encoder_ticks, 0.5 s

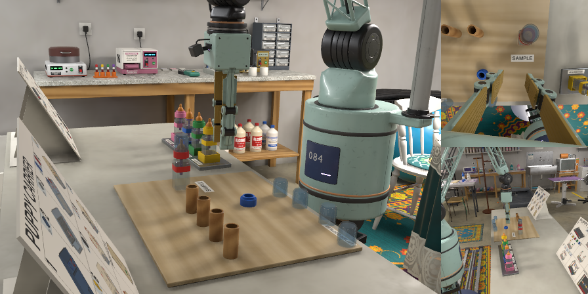R joints -3 26 132 -2 22 32, 570 22 145, -1 -1 -100, -46 -89 2, 54. Torso joints 154. Base. Camera 1316 834 418, -65 -71 -26, -75 67 3
2016,2349,3550,2025,2302,2415,54,154,0,0,2048

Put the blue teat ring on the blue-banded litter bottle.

1923,2411,3491,2048,2293,2261,54,154,0,0,2048
